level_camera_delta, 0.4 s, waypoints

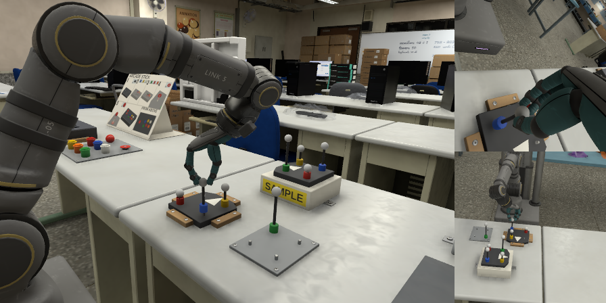R -45 230 593, -1 100 0, -98 -1 21, 13, tips 12 25 104, 18 52 106, 3 51 105. Base. Camera 326, 1 28 96, 100 -2 0

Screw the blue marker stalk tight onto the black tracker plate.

R501505500500500500487t500506498i500496499m500499499 B500500500
